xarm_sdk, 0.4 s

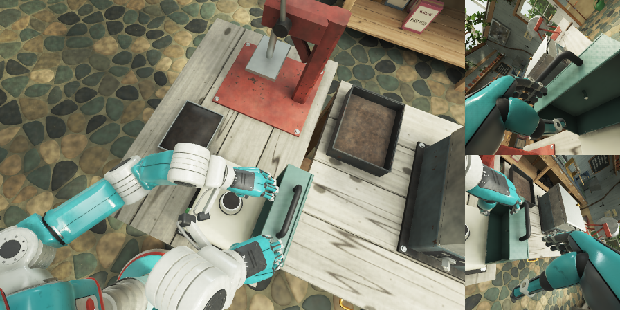R 415 11 350, 0 0 -100, 100 0 0, 63, tips 10 -8 81, 14 69 82, 3 70 83, -8 70 80, -19 69 68. L 480 96 271, 33 -15 -93, -83 43 -36, 39, tips 10 -6 82, 14 -55 83, 3 -56 83, -8 -56 81, -19 -58 72. Camera 371 15 762, 17 34 -93, 93 -35 5
right.set_servo_cartesian([415.5, 10.6, 350.3, -179.9, 0.1, 90.0])
right.set_gripper_position(850)
right.move_thumb(9.8, -7.6, 81.3)
right.move_index(13.9, 69.4, 82.1)
right.move_middle(2.6, 69.8, 82.7)
right.move_ring(-8.3, 70.1, 80.3)
right.move_little(-18.6, 68.6, 67.6)
left.set_servo_cartesian([479.9, 96.4, 271.1, -159.0, 0.9, -117.3])
left.set_gripper_position(527)
left.move_thumb(10.1, -6.2, 82.2)
left.move_index(14.1, -54.7, 82.7)
left.move_middle(2.6, -56.0, 82.9)
left.move_ring(-8.4, -56.0, 80.7)
left.move_little(-18.6, -57.6, 71.7)

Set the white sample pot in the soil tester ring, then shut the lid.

right.set_servo_cartesian([415.4, 10.3, 350.4, -179.9, 0.1, 90.0])
left.set_servo_cartesian([515.4, 60.0, 300.0, -154.5, 9.5, -127.1])
left.set_gripper_position(449)
left.move_thumb(10.1, -12.0, 82.2)
left.move_index(14.1, -49.6, 82.7)
left.move_middle(2.6, -50.0, 82.9)
left.move_ring(-8.4, -50.9, 80.7)
left.move_little(-18.7, -49.6, 71.6)
